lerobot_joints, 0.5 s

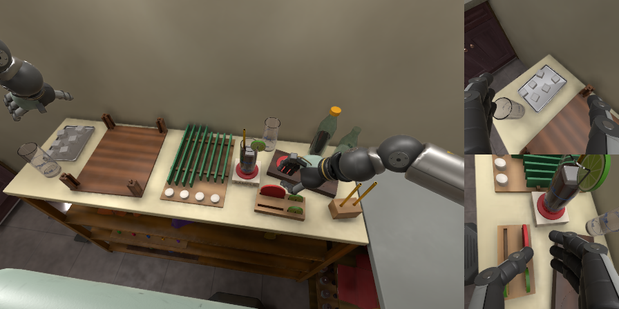R joints 58 55 -76 114 -48 -14 136, 519 -103 132, 29 53 -80, 95 -11 28, 22, tips 0 -21 145, 23 19 147, 0 19 147, -23 19 147. L joints 114 73 -124 87 -60 -34 -129, 595 680 267, 40 59 -70, 72 -67 -15, 126, tips 0 76 145, 23 -74 147, 0 -74 147, -23 -74 147. Torso joints 863. Base. Head 8 52. Camera 129 12 722, 61 8 -79, 14 -99 0
{"right_j1.pos": 58.3, "right_j2.pos": 54.5, "right_j3.pos": -75.8, "right_j4.pos": 114.1, "right_j5.pos": -47.7, "right_j6.pos": -14.4, "right_j7.pos": 136.0, "right_grip.pos": 18, "right_thumb_x.pos": 0.0, "right_thumb_y.pos": -20.7, "right_thumb_z.pos": 145.2, "right_index_x.pos": 23.0, "right_index_y.pos": 19.1, "right_index_z.pos": 147.0, "right_middle_x.pos": 0.0, "right_middle_y.pos": 19.2, "right_middle_z.pos": 147.0, "right_ring_x.pos": -23.0, "right_ring_y.pos": 19.2, "right_ring_z.pos": 147.0, "left_j1.pos": 114.1, "left_j2.pos": 72.8, "left_j3.pos": -124.3, "left_j4.pos": 86.6, "left_j5.pos": -60.4, "left_j6.pos": -34.1, "left_j7.pos": -128.6, "left_grip.pos": 100, "left_thumb_x.pos": 0.0, "left_thumb_y.pos": 75.7, "left_thumb_z.pos": 144.9, "left_index_x.pos": 23.0, "left_index_y.pos": -74.1, "left_index_z.pos": 146.5, "left_middle_x.pos": 0.0, "left_middle_y.pos": -74.1, "left_middle_z.pos": 146.5, "left_ring_x.pos": -23.0, "left_ring_y.pos": -74.1, "left_ring_z.pos": 146.5, "t1.pos": 862.7, "forward.pos": 0.0, "left.pos": 0.0, "turn_left.pos": 0.0, "pan.pos": 8.0, "tilt.pos": 52.0}

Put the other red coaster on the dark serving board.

{"right_j1.pos": 54.9, "right_j2.pos": 54.1, "right_j3.pos": -74.9, "right_j4.pos": 107.7, "right_j5.pos": -46.3, "right_j6.pos": -2.3, "right_j7.pos": 136.7, "right_grip.pos": 18, "right_thumb_x.pos": 0.0, "right_thumb_y.pos": -21.1, "right_thumb_z.pos": 145.1, "right_index_x.pos": 23.0, "right_index_y.pos": 19.3, "right_index_z.pos": 147.0, "right_middle_x.pos": 0.0, "right_middle_y.pos": 19.3, "right_middle_z.pos": 147.0, "right_ring_x.pos": -23.0, "right_ring_y.pos": 19.3, "right_ring_z.pos": 147.0, "left_j1.pos": 114.2, "left_j2.pos": 72.9, "left_j3.pos": -124.3, "left_j4.pos": 86.6, "left_j5.pos": -60.4, "left_j6.pos": -34.1, "left_j7.pos": -128.7, "left_grip.pos": 100, "left_thumb_x.pos": 0.0, "left_thumb_y.pos": 75.7, "left_thumb_z.pos": 144.9, "left_index_x.pos": 23.0, "left_index_y.pos": -74.1, "left_index_z.pos": 146.5, "left_middle_x.pos": 0.0, "left_middle_y.pos": -74.1, "left_middle_z.pos": 146.5, "left_ring_x.pos": -23.0, "left_ring_y.pos": -74.1, "left_ring_z.pos": 146.5, "t1.pos": 862.7, "forward.pos": 0.1, "left.pos": 0.1, "turn_left.pos": 0.0, "pan.pos": 8.2, "tilt.pos": 52.0}
